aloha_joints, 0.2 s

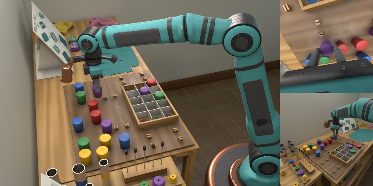R joints 9 16 86 0 77 -30, 810 -117 100, 0 -1 -100, -37 93 -1, 42. Camera 538 885 827, 7 -80 -60, -100 -8 -1
[0.153, 0.280, 1.502, -0.005, 1.351, -0.530, 0.38]

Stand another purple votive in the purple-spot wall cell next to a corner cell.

[0.144, 0.222, 1.516, -0.005, 1.398, -0.399, 0.36]
